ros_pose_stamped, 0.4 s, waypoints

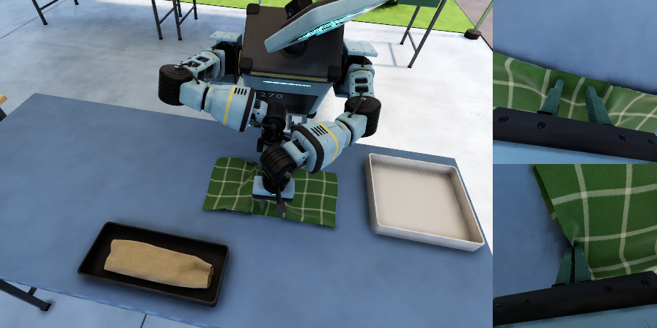R 446 -32 14, 7 1 -100, 100 0 7, 3. L 614 -15 25, 0 0 -100, 2 -100 0, 36. Base. Camera 1068 -49 750, -65 -6 -76, -13 99 3
right_pose: {position: {x: 0.4457, y: -0.0316, z: 0.0142}, orientation: {x: 0.707, y: 0.706, z: 0.026, w: 0.022}}
right_gripper: {position: 0.0029}
left_pose: {position: {x: 0.6143, y: -0.0153, z: 0.0249}, orientation: {x: 1.000, y: 0.008, z: -0.002, w: 0.002}}
left_gripper: {position: 0.0360}
base: {forward: 0.0000, left: 0.0000, turn_left: 0.000}

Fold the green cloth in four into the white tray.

right_pose: {position: {x: 0.4455, y: -0.0318, z: 0.0100}, orientation: {x: 0.707, y: 0.707, z: 0.023, w: 0.020}}
right_gripper: {position: 0.0025}
left_pose: {position: {x: 0.6091, y: -0.0153, z: 0.0102}, orientation: {x: 1.000, y: 0.008, z: -0.003, w: 0.002}}
base: {forward: 0.0000, left: -0.0001, turn_left: 0.000}
